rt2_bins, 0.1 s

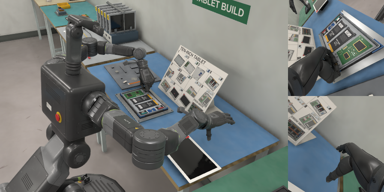R 475 -480 105, 41 -8 -91, 91 -4 42, 96, tips 15 -12 123, 21 106 124, 4 106 125, -13 107 122, -28 104 102. L 524 85 16, 7 15 -99, 19 97 16, 3, tips 17 -33 107, 18 -58 108, 6 -45 64, -10 -42 57, -22 -41 52. Base. Camera -371 -975 878, 54 64 -55, 77 -64 1

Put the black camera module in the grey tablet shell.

0 128 128 128 128 128 128 0 128 128 128 128 128 128 128 128 128 128 128 128 128 128 128 128 127 128 130 134 128 255 128 128 128 128 128 128 128 128 128 128 128 128 128 128 128 128 128 128
